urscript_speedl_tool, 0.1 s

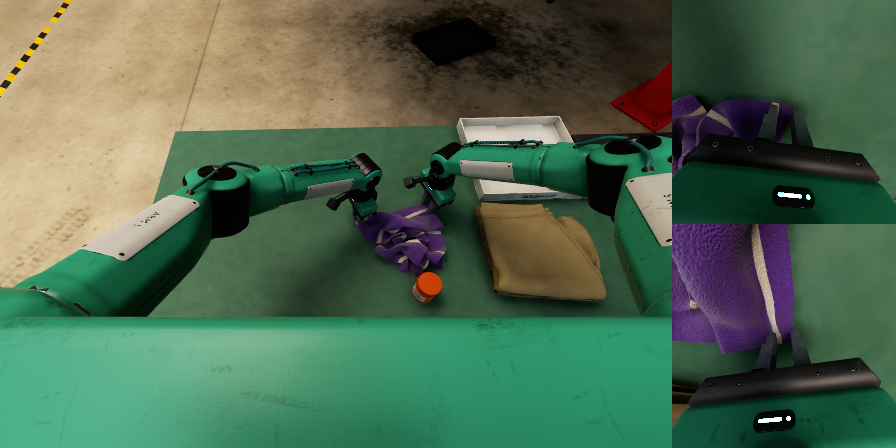R 282 807 526, 0 100 1, -39 -1 92, 21. L 66 808 487, 0 100 0, -41 0 91, 20. Base. Head 0 60. Camera 1603, 0 87 50, 100 0 0

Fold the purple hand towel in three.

speedl(in_tool([0.000, -0.011, -0.001, 0.00, 0.00, 0.00]), a=5) # right
rq_move(218) # right
speedl(in_tool([0.000, -0.011, -0.001, 0.00, 0.00, 0.00]), a=5) # left
rq_move(217) # left
set_base([0.000, 0.000, 0.00])
set_head([0.00, 0.00])
